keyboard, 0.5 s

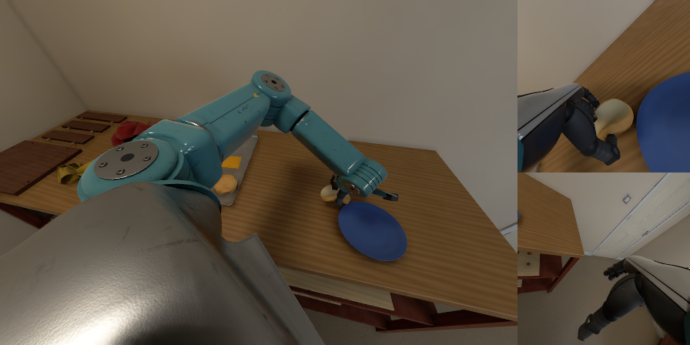R 506 279 -229, 0 100 0, 86 0 52, 96, tips 15 -12 123, 21 106 124, 4 106 125. L 263 477 360, 0 100 0, -17 0 -99, 35, tips 15 -12 111, 15 -80 112, 6 -44 73. Base. Head 59 46. Camera 539, 0 72 70, 100 0 0

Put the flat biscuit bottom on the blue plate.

L> d71 s81 e10 x1
